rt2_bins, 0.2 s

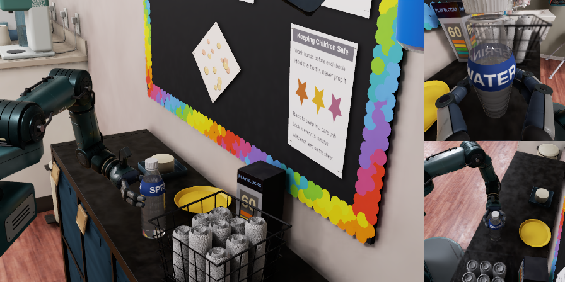R 406 -275 111, -48 -84 -26, -87 50 0, 60, tips 0 -40 122, 10 35 123, -10 34 123. Camera -707 -556 709, 93 10 -36, 12 -99 1

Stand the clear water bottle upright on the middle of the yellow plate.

0 128 128 128 128 128 128 151 128 136 127 128 122 127 128 122 127
